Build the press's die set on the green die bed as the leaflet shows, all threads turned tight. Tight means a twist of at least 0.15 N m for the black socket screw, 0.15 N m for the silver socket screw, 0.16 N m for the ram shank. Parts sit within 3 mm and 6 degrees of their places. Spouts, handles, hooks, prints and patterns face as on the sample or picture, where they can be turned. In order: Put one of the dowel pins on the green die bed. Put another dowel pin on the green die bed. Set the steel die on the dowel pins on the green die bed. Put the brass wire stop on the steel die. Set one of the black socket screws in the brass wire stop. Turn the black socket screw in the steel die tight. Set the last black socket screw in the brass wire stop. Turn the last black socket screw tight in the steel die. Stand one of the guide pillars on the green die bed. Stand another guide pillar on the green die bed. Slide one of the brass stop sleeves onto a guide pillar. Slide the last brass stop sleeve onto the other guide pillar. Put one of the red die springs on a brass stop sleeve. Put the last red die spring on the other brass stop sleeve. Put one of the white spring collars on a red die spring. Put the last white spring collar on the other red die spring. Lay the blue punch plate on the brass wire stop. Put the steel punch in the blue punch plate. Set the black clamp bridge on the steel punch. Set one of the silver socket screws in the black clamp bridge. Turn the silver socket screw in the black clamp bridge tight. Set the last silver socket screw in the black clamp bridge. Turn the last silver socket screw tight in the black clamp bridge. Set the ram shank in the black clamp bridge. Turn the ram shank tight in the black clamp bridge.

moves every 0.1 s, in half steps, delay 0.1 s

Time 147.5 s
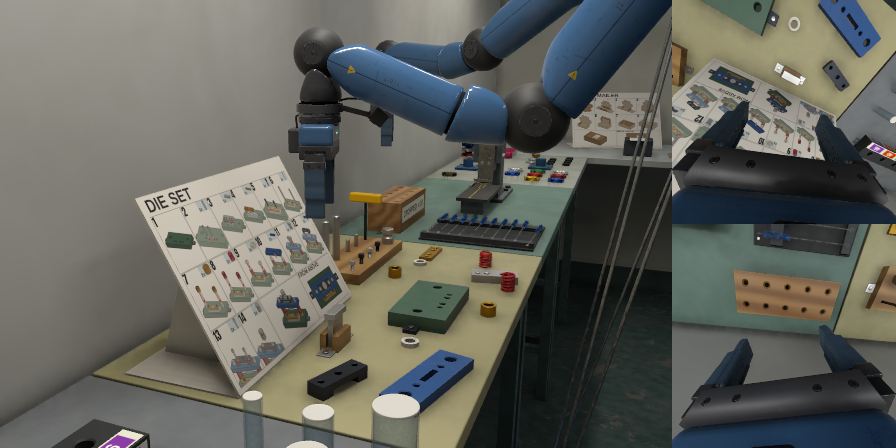C514 R535560701500600500489500401094e584499638 L495560499500600500489500401094e570523483

R482500440500526500460 L503518458
R474502415500530500460 L503530435
R469500399500532500500 L504538418
R469500388500532500460 L506544414
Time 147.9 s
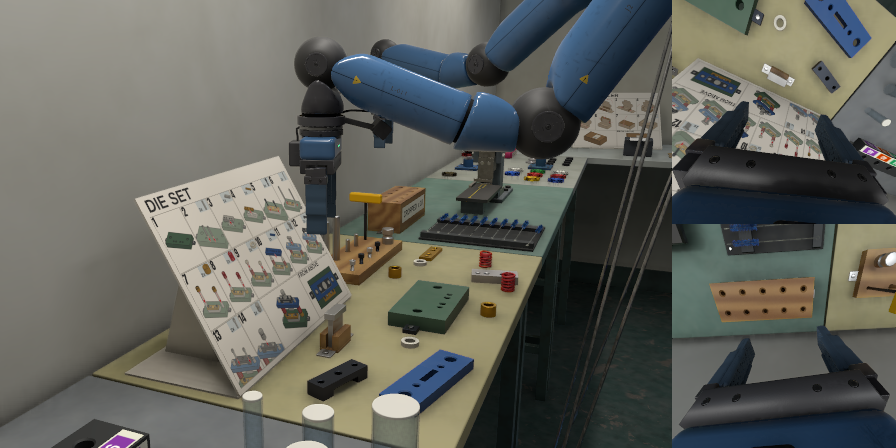C514 R530560687500600500470500405081e585507630 L496565488500600500489500401094e572525479

R471500387500530500460 L506546421
R469500388500530500466 L505544443
R467502389498530501500 L505540469
R467508392497530499500 L500522488
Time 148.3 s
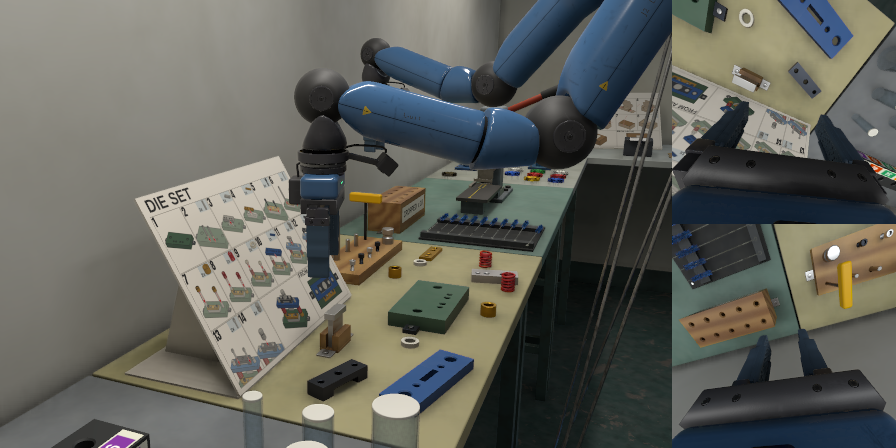C514 R523560661500600501448501415033e586517615 L497575473500600500489500401094e576527473

R468514393497532499500
R469526395498532501500 L500498500
R470540397500530500500
R473554402500530500500
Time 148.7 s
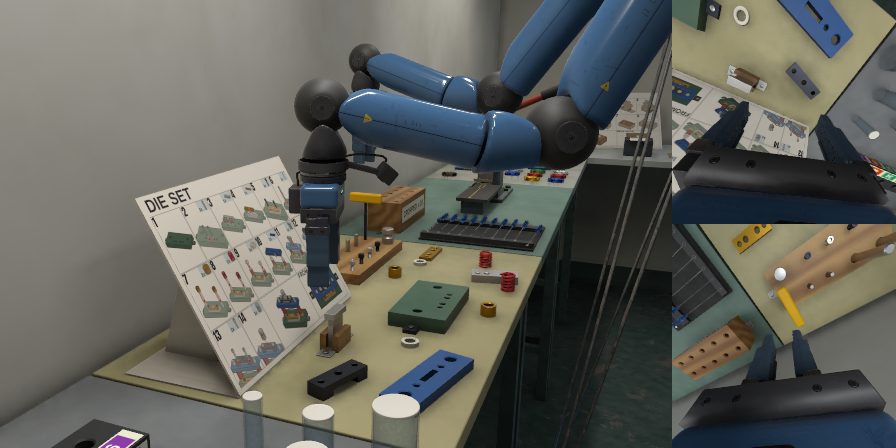C514 R516565637500600501429500430026e586522603 L497577472500600500489500401094e576528472

R474566411498532501500
R476578419498532501500
R477582425500530500500
R481582434500530500500
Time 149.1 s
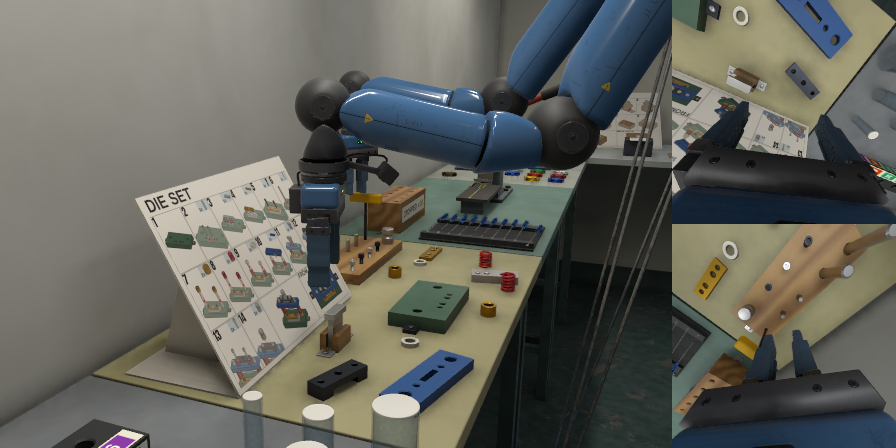C514 R510581618500600501414501448026e586525594 L497577472500600500489500401094e576528472

R485576448499530503500
R490560469499526503500
R496544486498522501500
R500522496
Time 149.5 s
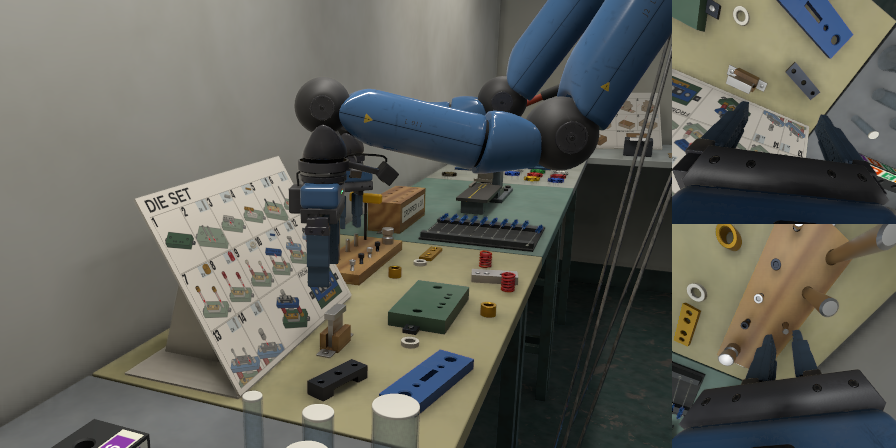C514 R507596608500600500405500468026e584525590 L497577472500600500489500401094e576528472

hold
hold
hold
hold
R497516502 L500500500
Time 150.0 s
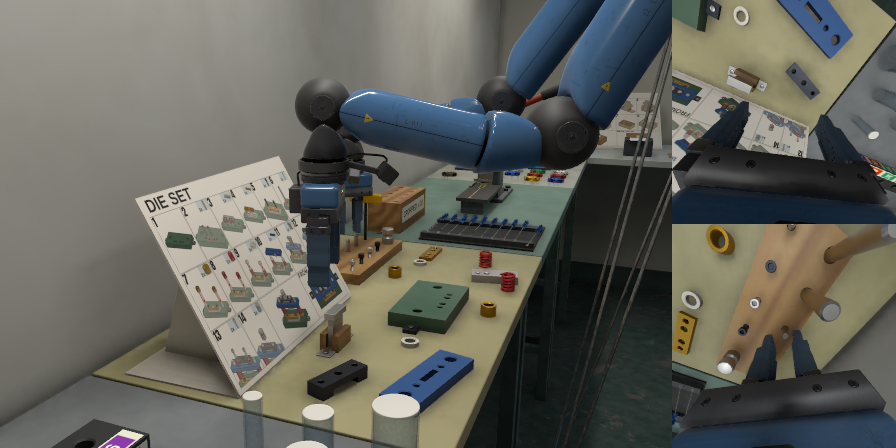C514 R507598607500600500404500471026e584524590 L497577472500600500489500401094e576528472

R496534505500502500500
R498538504
R500530500500500500474
R500516500
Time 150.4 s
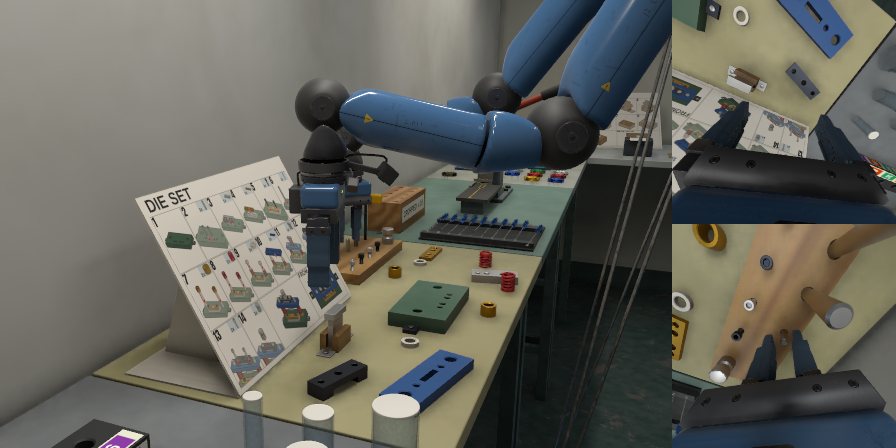C514 R507604608500600500404500471026e581523591 L497577472500600500489500401094e576528472

hold
hold
hold
hold
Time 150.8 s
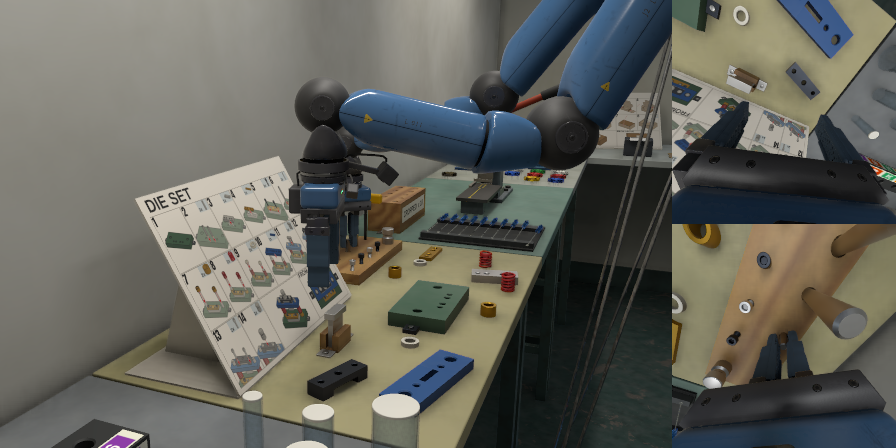C514 R507606608500600500404500471010e580522591 L497577472500600500489500401094e576528472

R500496500
R500480500
R503462498
R507450489
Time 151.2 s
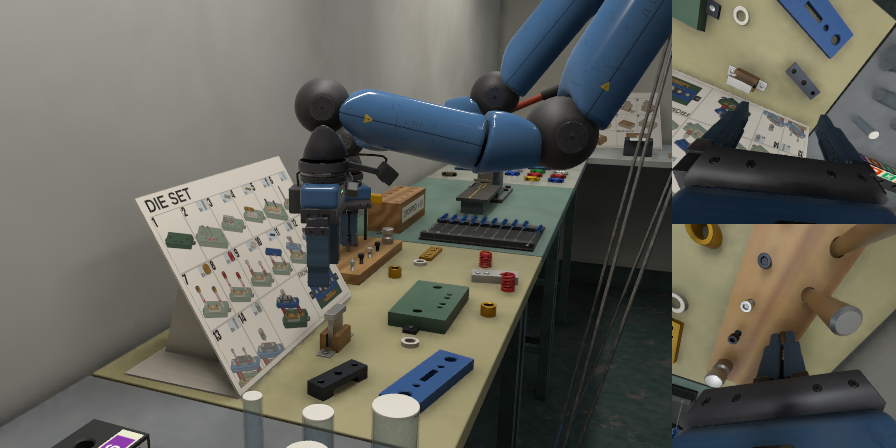C514 R507604608500600500404500471008e581522591 L497577472500600500489500401094e576528472

R511444477
R524456448
R538474420
R547490404
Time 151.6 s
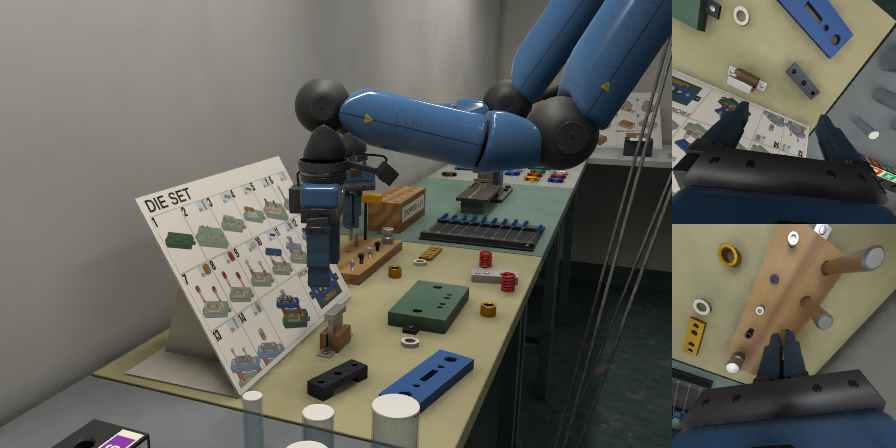C514 R510593602500600500404500471008e588527587 L497577472500600500489500401094e576528472

R553500395
R554504392500500500500
R552504393
R553504395
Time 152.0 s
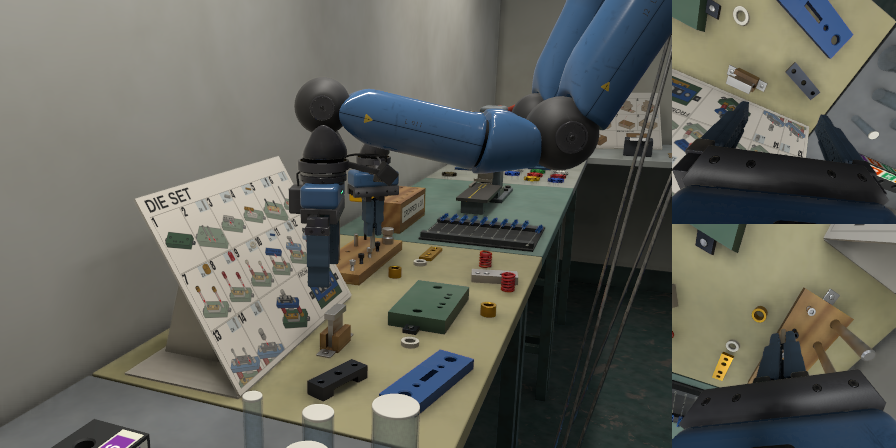C514 R521592579500600501404500471008e601533579 L497577472500600500489500401094e576528472

R553504395
R552504393
R551504392
R552504393
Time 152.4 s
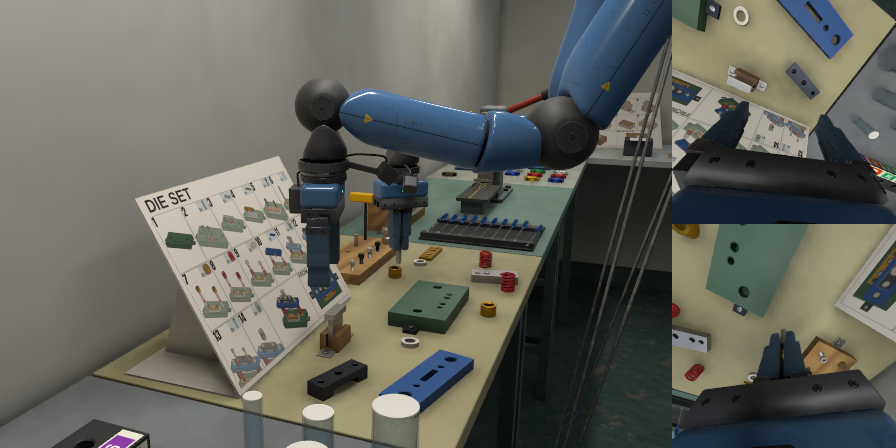C514 R532593556500600501404500471008e610536574 L497577472500600500489500401094e576528472

R551504396
R547510404
R541518417
R525526445
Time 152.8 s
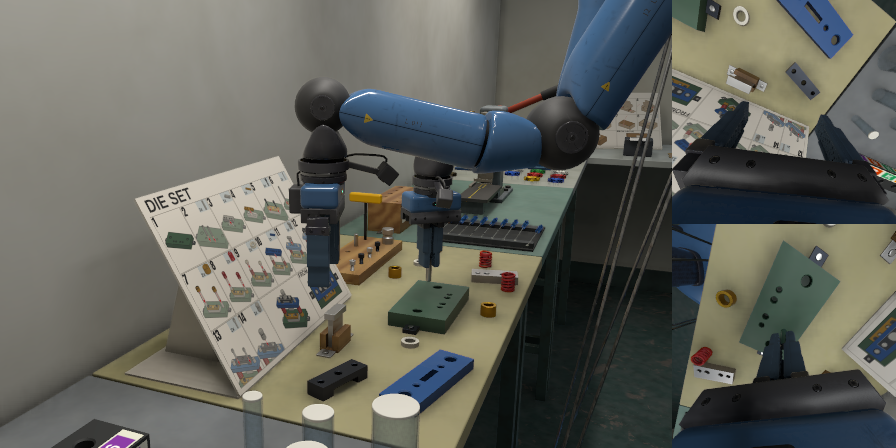C514 R544595533500600501404500471008e614536570 L497577472500600500489500401094e576528472

R511530472
R504520491
hold
hold
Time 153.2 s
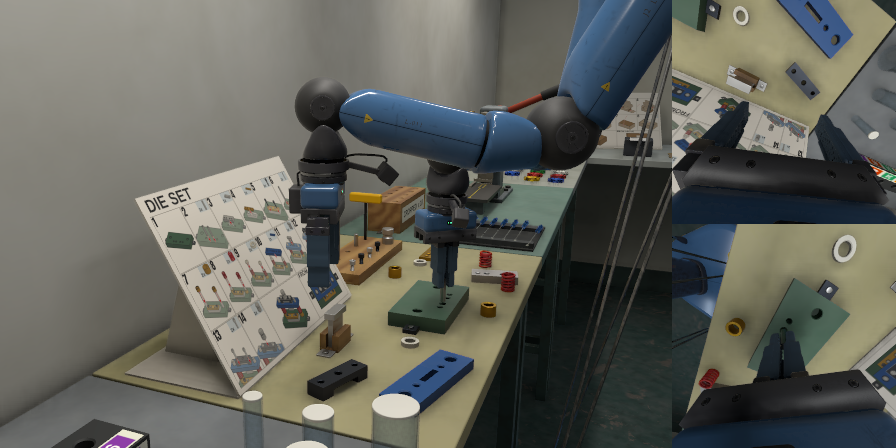C514 R547600525500600500404500471008e614536568 L497577472500600500489500401094e576528472

hold
hold
hold
R500506500
R501514502
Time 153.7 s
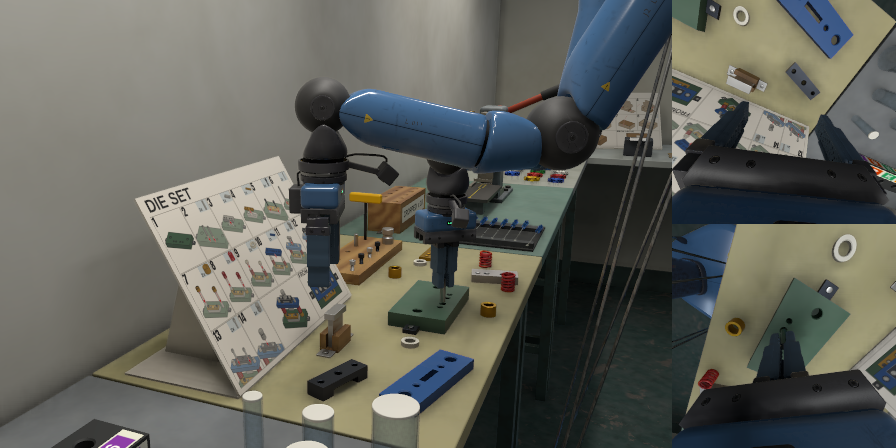C514 R547600525500600500404500471008e614536568 L497577472500600500489500401094e576528472

R500516500
R500514500
R500514500
hold
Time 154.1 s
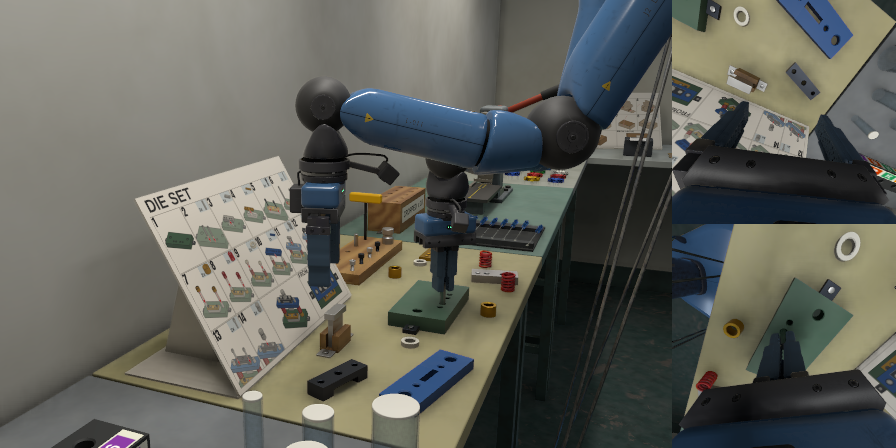C514 R547602525500600500404500471008e614536568 L497577472500600500489500401094e576528472

hold
R500508500
R500502500500500500510
R500502500500500500509
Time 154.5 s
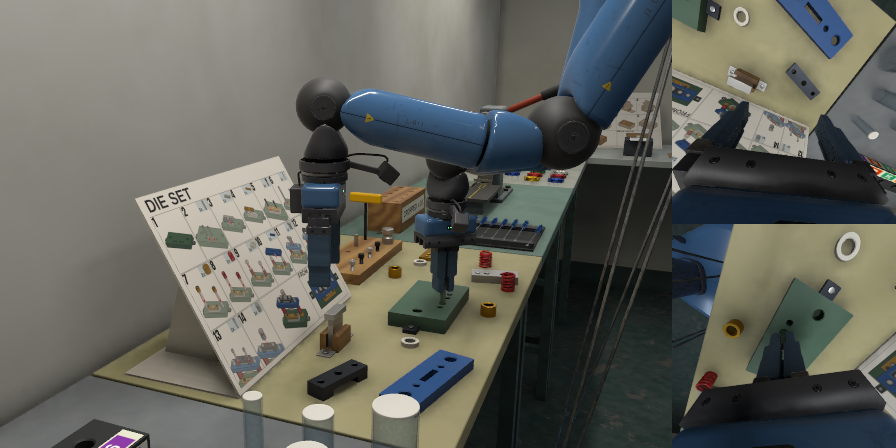C514 R547602525500600500404500471008e614536568 L497577472500600500489500401094e576528472

hold
hold
hold
hold
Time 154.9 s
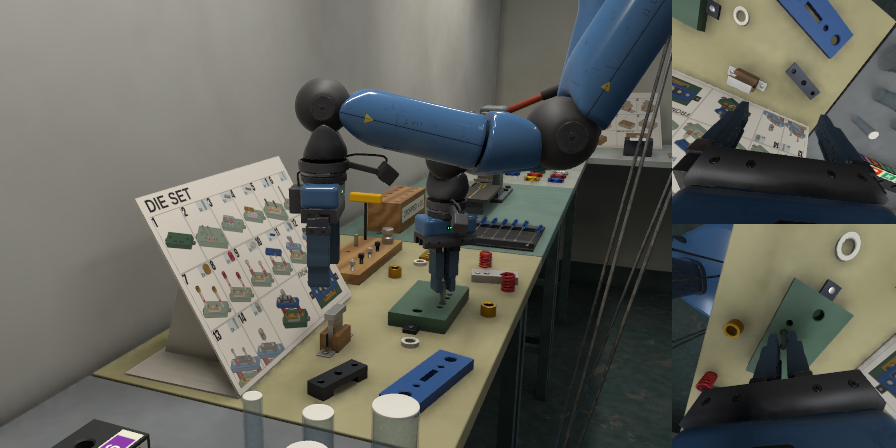C514 R547602525500600500404500471018e614536568 L497577472500600500489500401094e576528472

R501496502
R501478502
R500464500
R502474499
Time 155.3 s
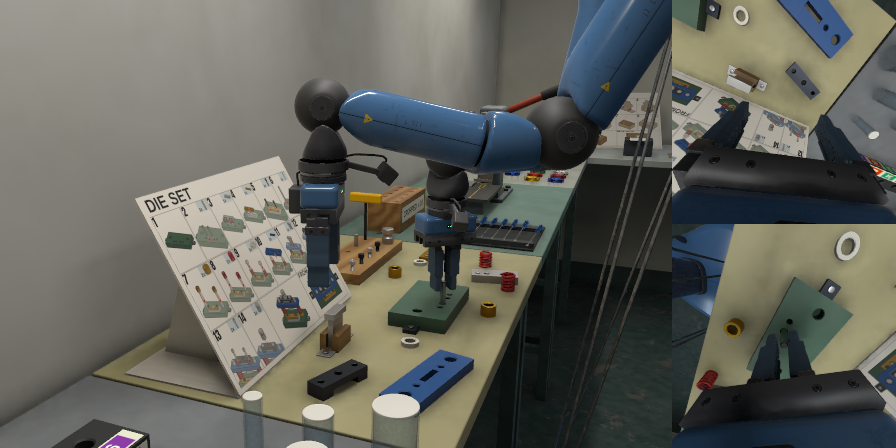C514 R547600525500600500404500471017e614536569 L497577472500600500489500401094e576528472

R502492499
hold
R498500501500500500483
hold
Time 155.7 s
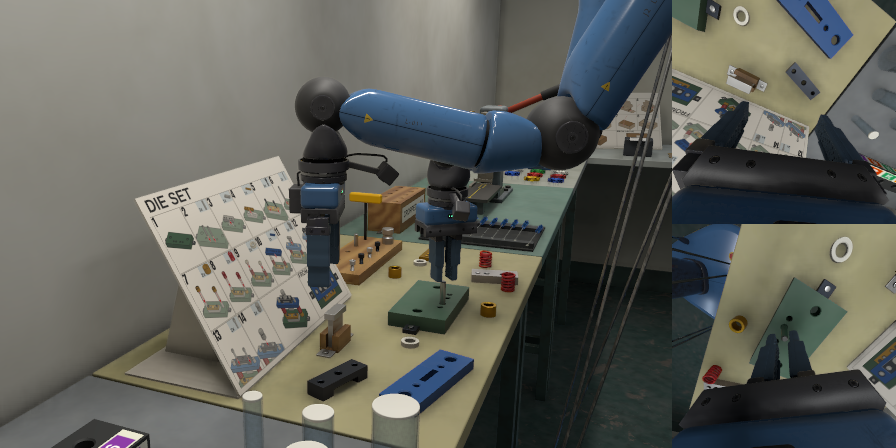C514 R548597525500600500404500471017e615536569 L497577472500600500489500401094e576528472

hold
hold
hold
hold
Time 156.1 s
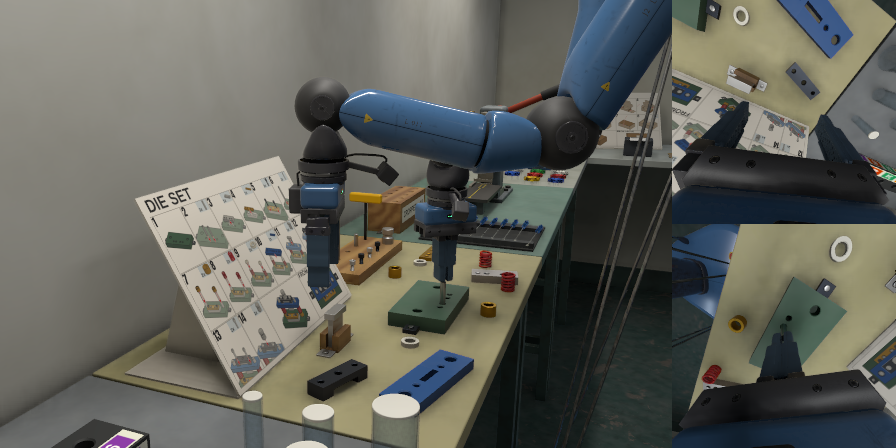C514 R547597525500600500404500471000e614536569 L497577472500600500489500401094e576528472

hold
R502506499
R503514501
R504516502
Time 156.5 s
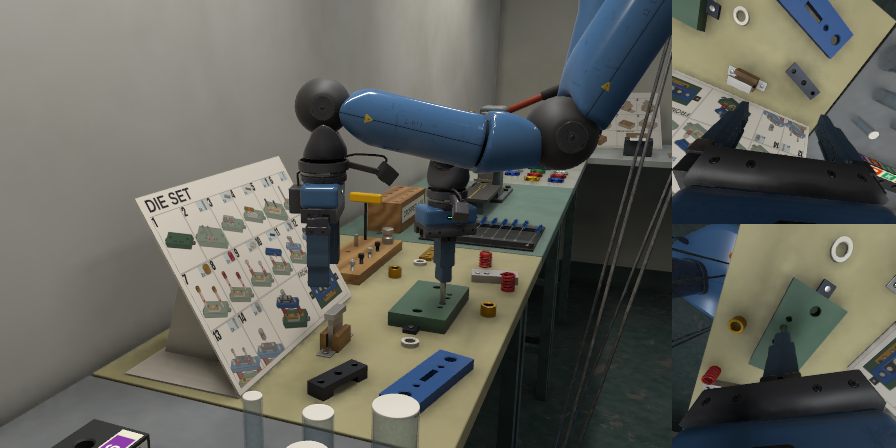C514 R548598525500600500404500471000e614536569 L497577472500600500489500401094e576528472

R504522502
R505530504
R503534505
R503538505
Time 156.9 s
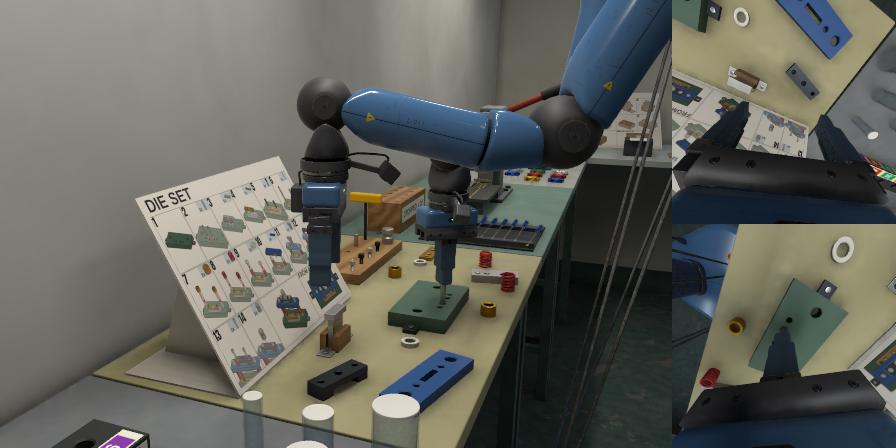C514 R548599525499600500404499471000e615536569 L497577472500600500489500401094e576528472

R505542504
R505544504
R504540507
R506536506
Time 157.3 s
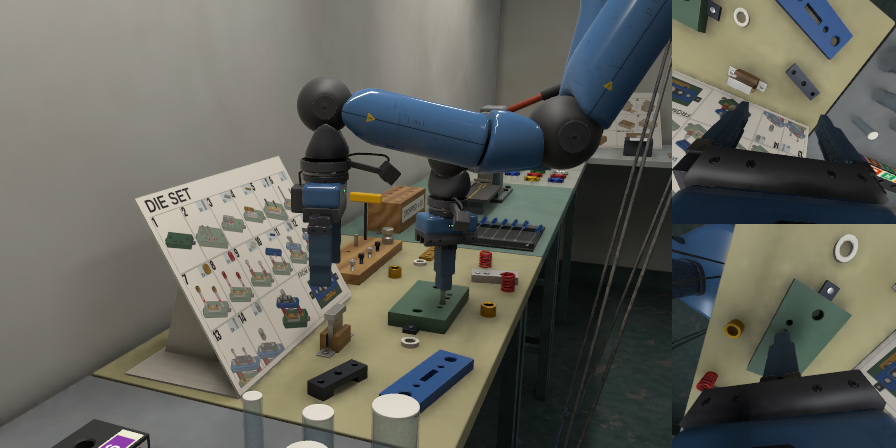C514 R548601525499600500404499471000e614536568 L497577472500600500489500401094e576528472

R506536506
R506536506
R506536506
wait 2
R502520503
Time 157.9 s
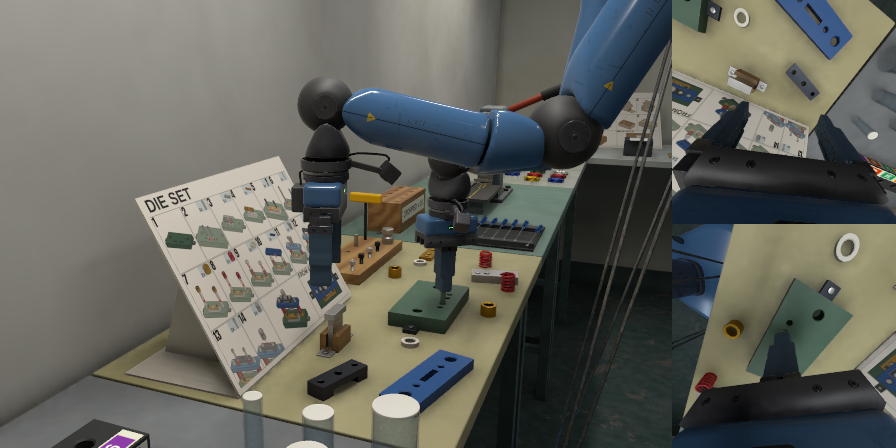C514 R548602525499600500404499471000e614536568 L498577472500600500489500401094e576528472

R499502503501496497526
R495478508501480497500
R492456517500460500500
R486454542500446500500
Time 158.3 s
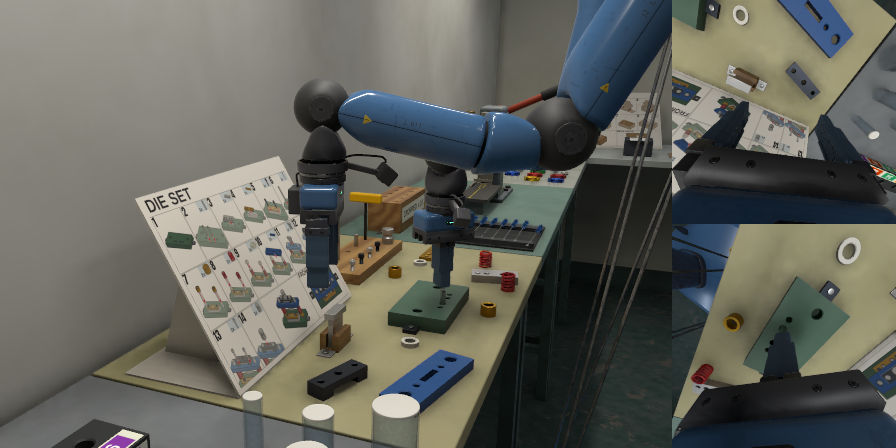C514 R547599526500600500408500461000e614536569 L497577472500600500489500401094e576528472

R479466569500442500500
R468484590500440500500
R460498604500438500500
R459504609502436499500
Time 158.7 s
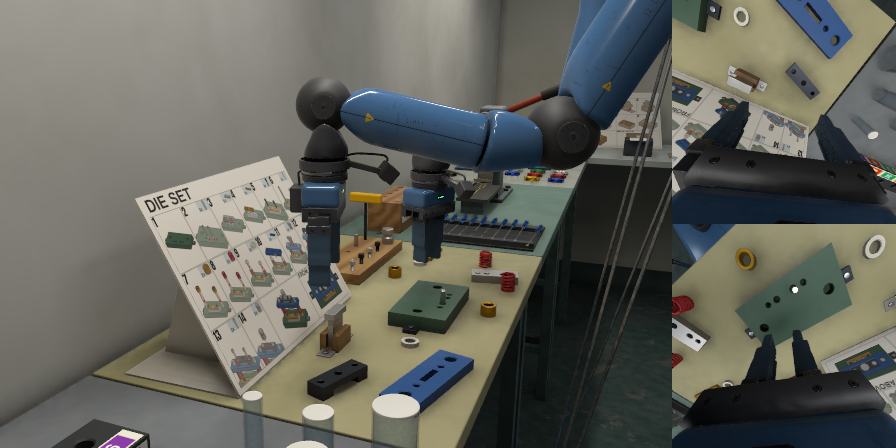C514 R541593542500600500434500424026e615537572 L497577472500600500489500401094e576528472

R458504608502438499500
R458504608500438500500
R459502609501438502500
R459502609503438501500
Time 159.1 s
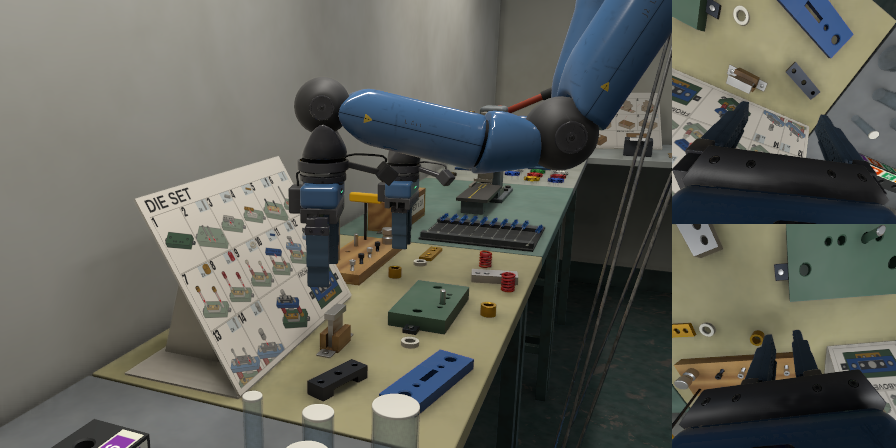C514 R532593567500600499477499403026e612536576 L497577472500600500489500401094e576528472

R459504609503438501500
R456504609501438502500
R456502609500436500500
R458502608502436499500
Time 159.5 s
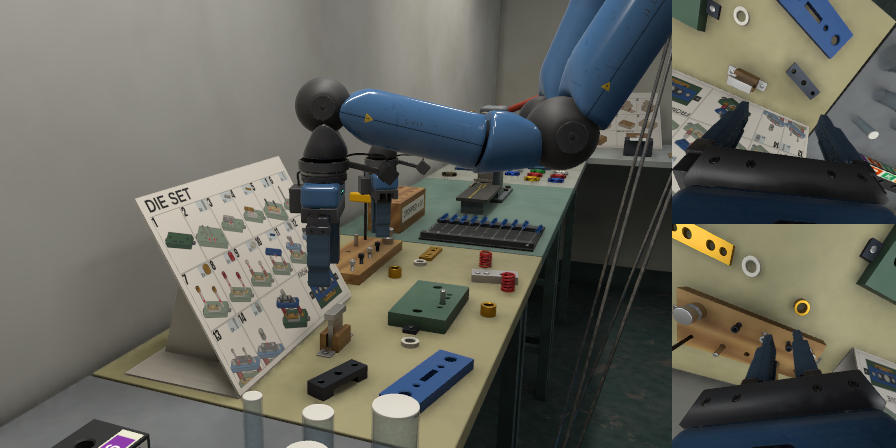C514 R523594591500600499524499403026e603534582 L497577472500600500489500401094e576528472

R460502607503438501500
R463504597501438502500
R467506581501438502500
R477512554501446502500
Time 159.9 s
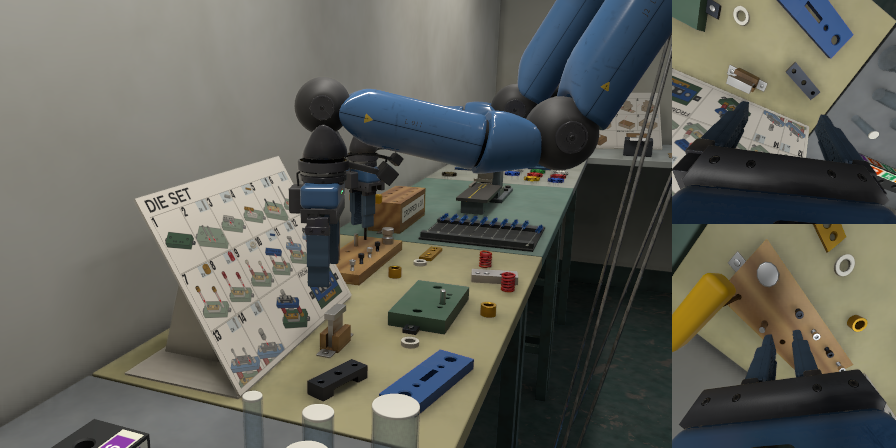C514 R514595614500600500567499425026e591528590 L497577472500600500489500401094e576528472

R489516528501458502500
R496510509503476501500
R499504503502492499500
R500500500
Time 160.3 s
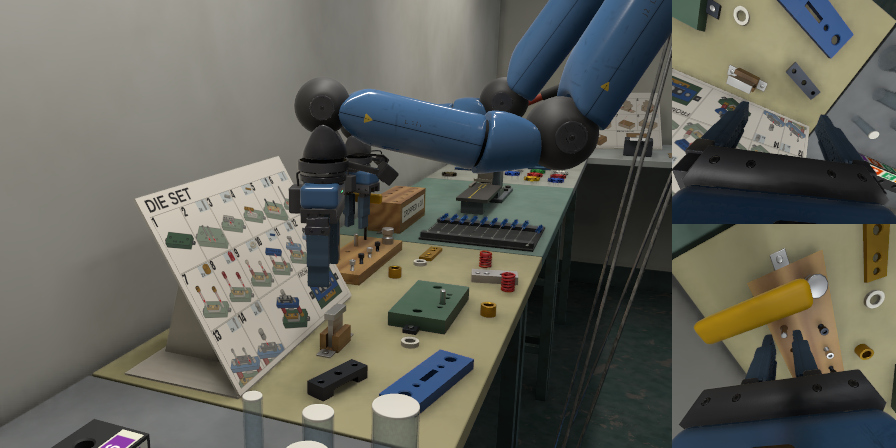C514 R512598619500600500584500445026e586525594 L497577472500600500489500401094e576528472

hold
R500502500
R500518500
R501532497
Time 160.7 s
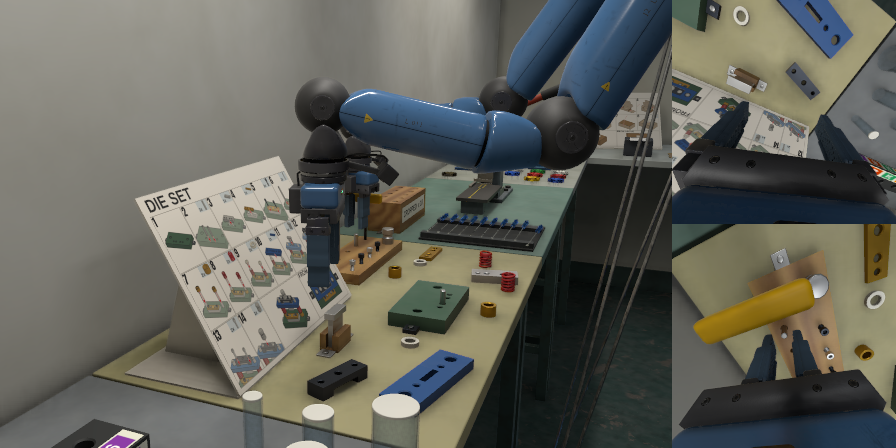C514 R512599620500600500584500445026e586525595 L497577472500600500489500401094e576528472

R501534497
R500530500498500501474
R500518500
hold
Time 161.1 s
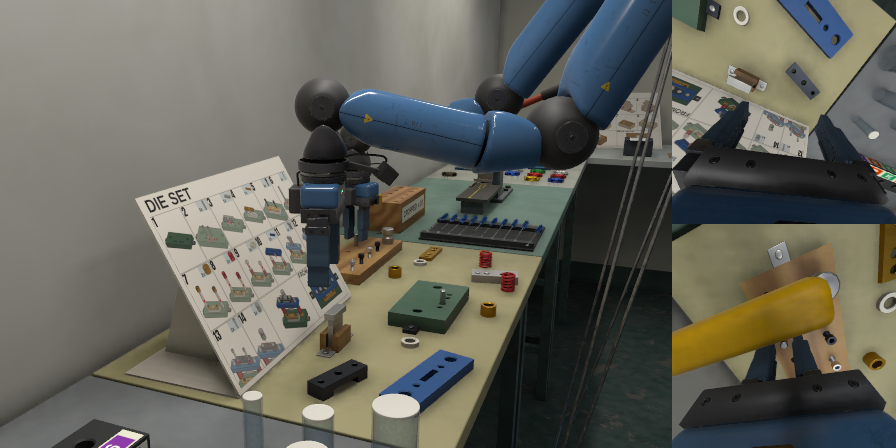C514 R512606619500600500584499445025e584524595 L497577472500600500489500401094e576528472

hold
hold
hold
R500496500
R501480502
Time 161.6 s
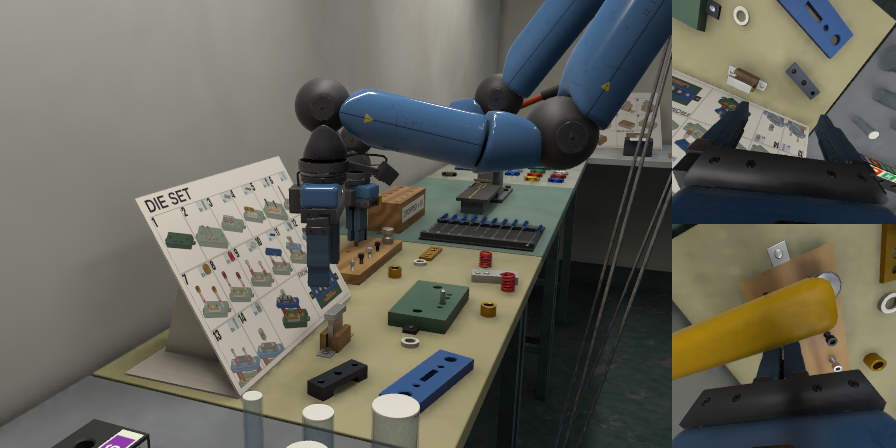C514 R512606619500600499584500445008e584523595 L497577472500600500489500401094e576528472

R502462499
R507448489
R512444474
R527458444
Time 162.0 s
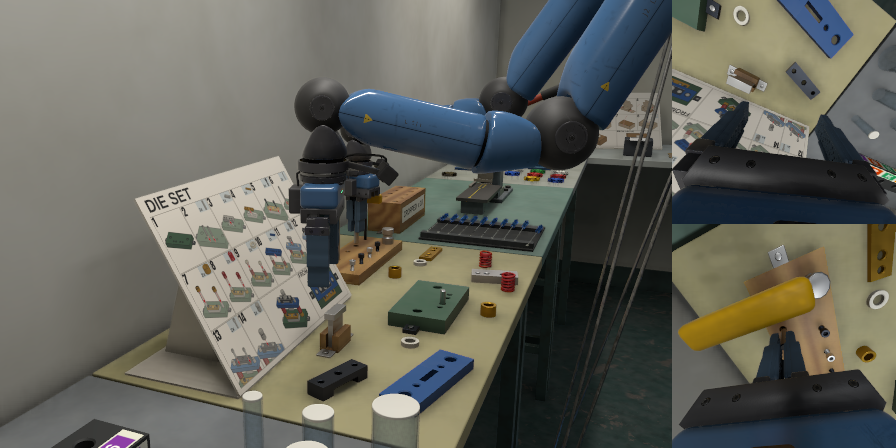C514 R512598618500600500584500445008e587525594 L497577472500600500489500401094e576528472

R537474414
R545490397
R550500390500500500500
R552504389
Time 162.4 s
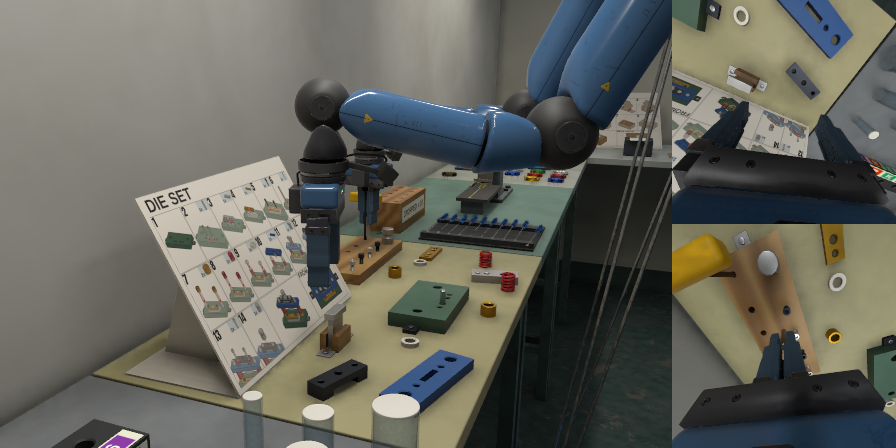C514 R519592602500600500584500445008e598532586 L497577472500600500489500401094e576528472

R552504389
R550504390
R549504388
R551504387
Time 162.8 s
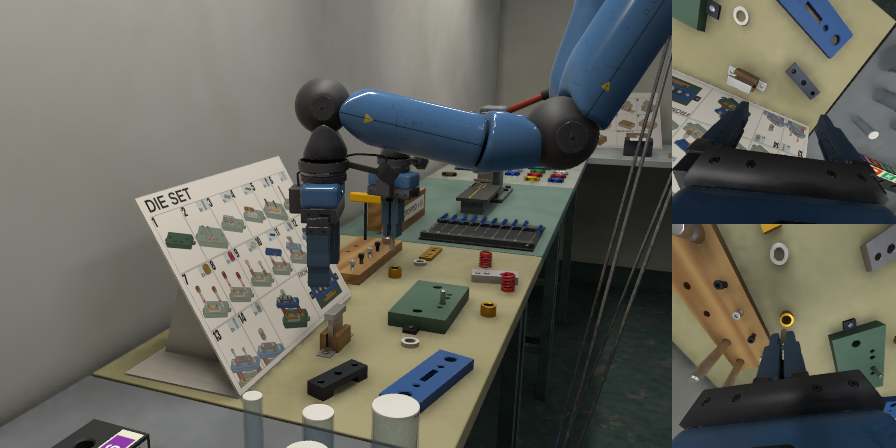C514 R531593577500600501584501445008e611536579 L497577472500600500489500401094e576528472

R552504389
R551504387
R550506390
R545510397
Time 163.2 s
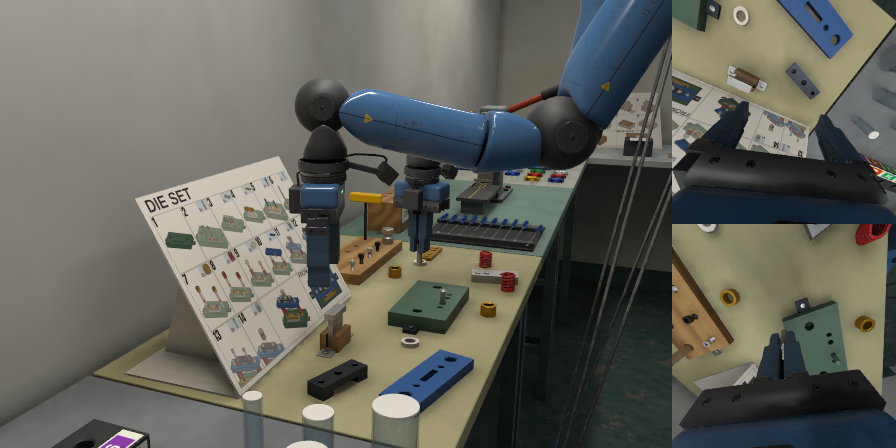C514 R542593552500600501584501445008e619537576 L497577472500600500489500401094e576528472

R539518411
R526526442
R513530471
R503520489
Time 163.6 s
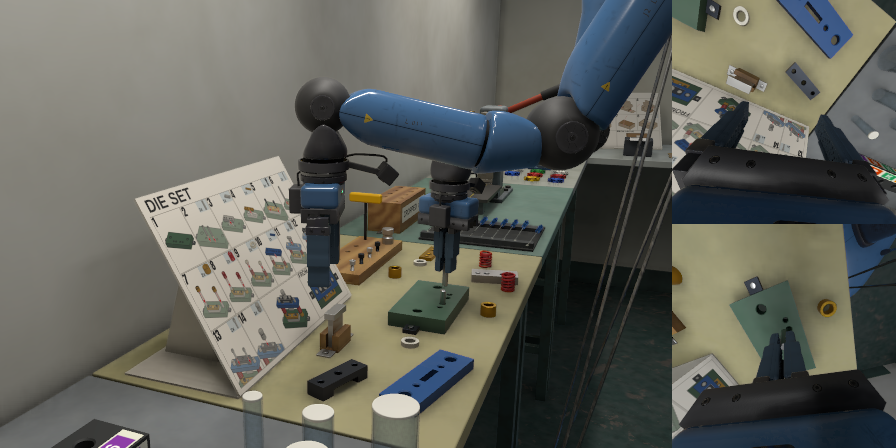C514 R550597534500600501584501445008e620537573 L497577472500600500489500401094e576528472

hold
hold
hold
R502500499
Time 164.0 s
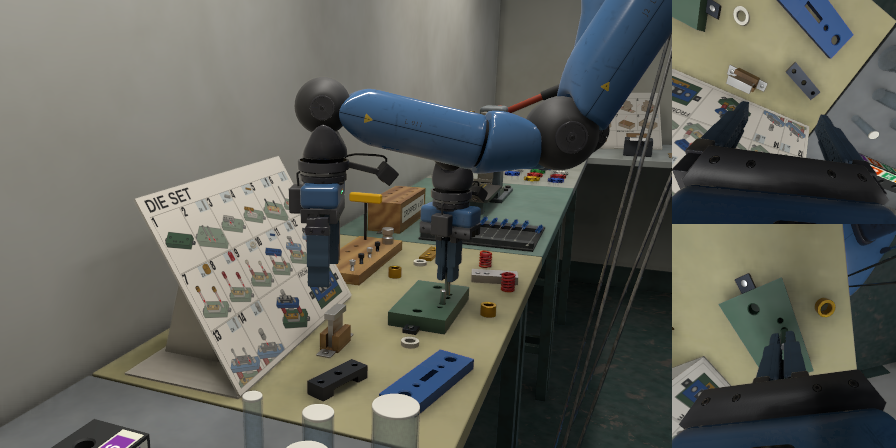C514 R551600532500600500584500445008e620537573 L497577472500600500489500401094e576528472

R501504497
R499510498
R500512500
R501514502
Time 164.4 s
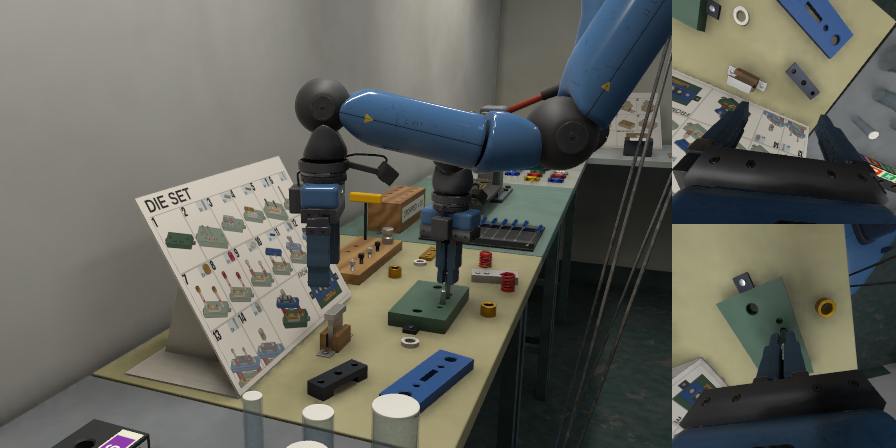C514 R551601532500600500584500445008e620537573 L497577472500600500489500401094e576528472

R501514502
R501514502
hold
hold
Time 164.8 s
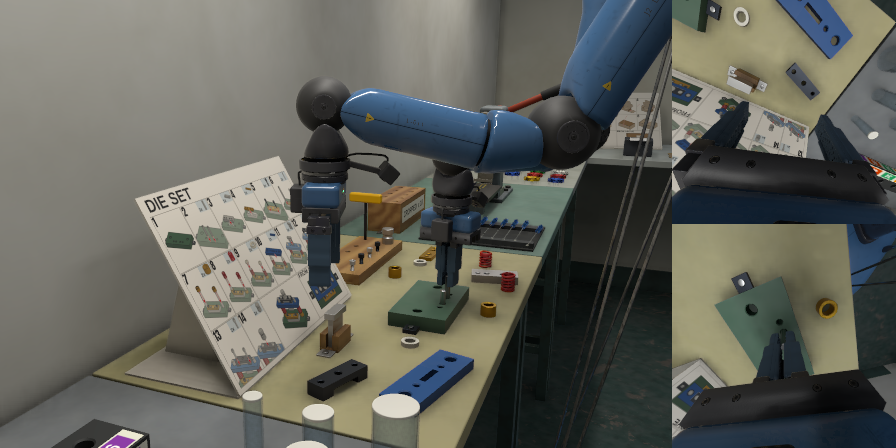C514 R551602532499600500584500445008e619537573 L497577472500600500489500401094e576528472

R501508502
R501502502502500499510
R501502502502500499509
hold
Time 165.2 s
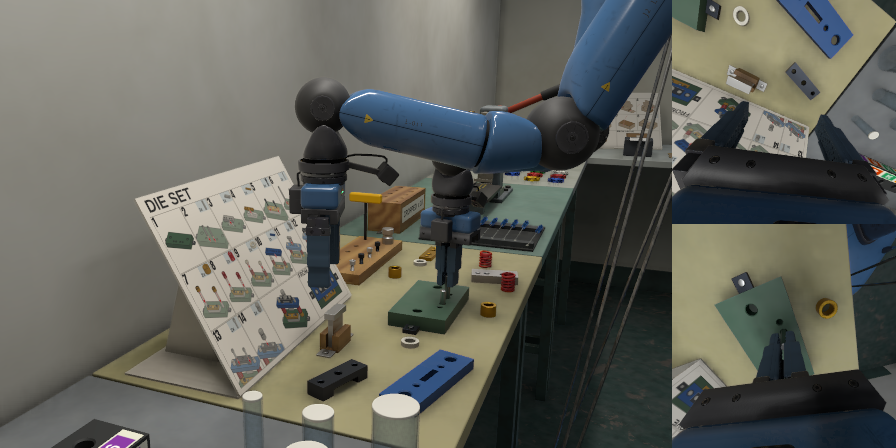C514 R551602532500600500584500445008e619537573 L497577472500600500489500401094e576528472

hold
hold
R500500500
R500496500
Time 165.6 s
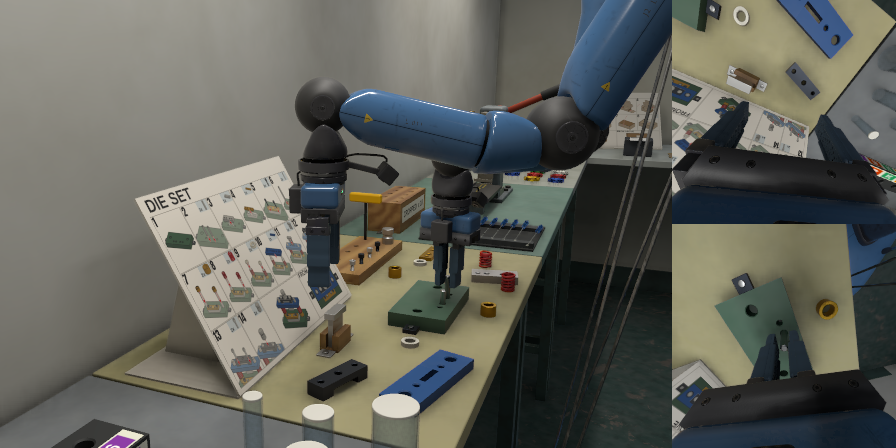C514 R551602532500600500584500445017e619537572 L497577472500600500489500401094e576528472

R500478500
R500464500
R502474499
hold
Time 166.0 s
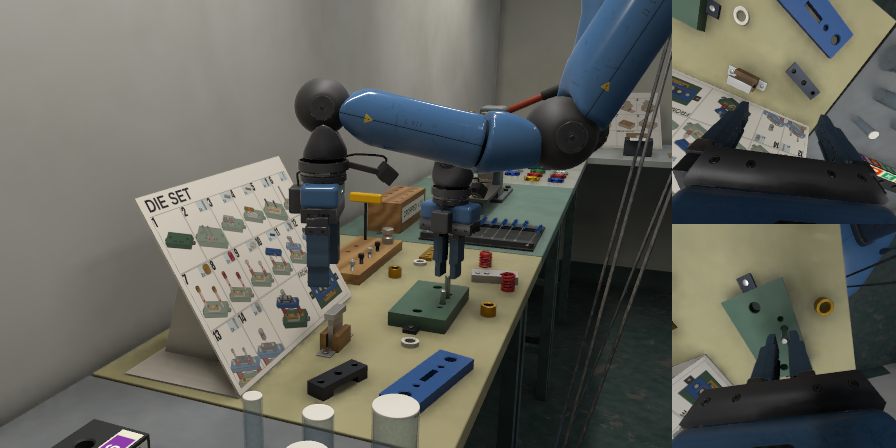C514 R551597532500600500584500445017e620537573 L497577472500600500489500401094e576528472

R500500500
R498500501500500500483
hold
hold
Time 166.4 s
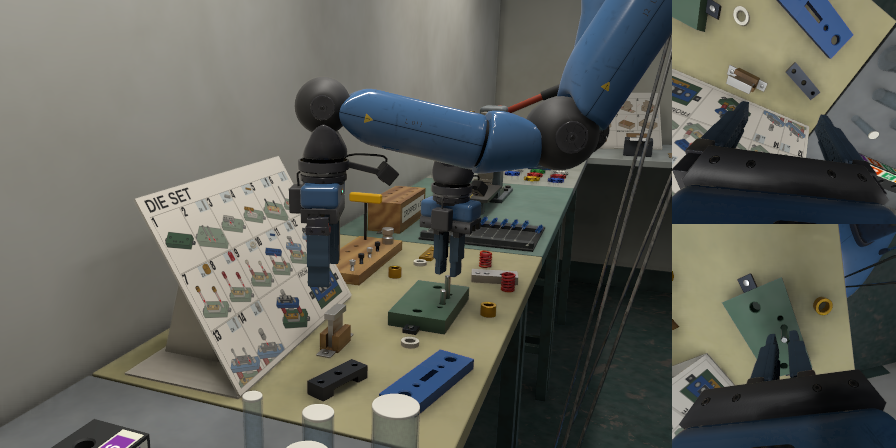C514 R551597532500600500584500445017e620537573 L497577472500600500489500401094e576528472

R502500499
hold
R500506500
R501514502
